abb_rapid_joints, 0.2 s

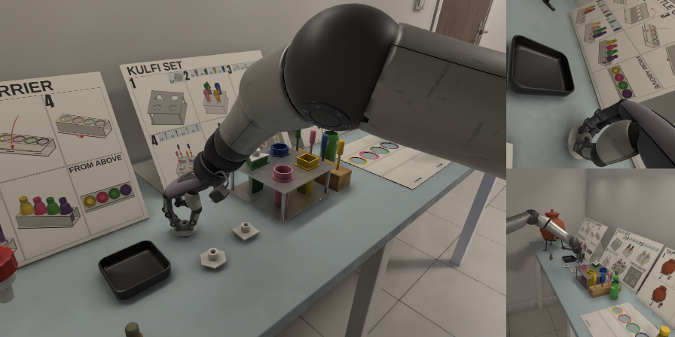R joints 107 11 -50 76 -75 46 88, 540 -462 22, 0 0 -100, 99 -16 0, 9, tips 13 28 104, 20 47 105, 5 51 105, -8 34 53. Torso joints 697. Base. Camera 389 27 399, 5 -89 -46, -100 -6 2
MoveAbsJ [107.4,10.6,-49.8,76.3,-75.2,46.1,87.9], vmax, fine, tool0;
g_MoveTo 9.3;
Set_thumb [12.6,27.5,104.3];
Set_index [19.8,47.5,105.3];
Set_middle [4.9,51.4,104.9];
Set_ring [-8.1,33.8,53.3];
Set_torso [696.7];
Set_base [0.0,0.0,0.0];

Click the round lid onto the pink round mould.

MoveAbsJ [107.5,10.6,-49.8,76.4,-75.3,46.1,87.9], vmax, fine, tool0;
g_MoveTo 0.0;
Set_thumb [14.2,39.1,100.9];
Set_index [18.8,41.5,103.3];
Set_middle [5.1,46.9,103.3];
Set_ring [-8.1,33.7,52.2];
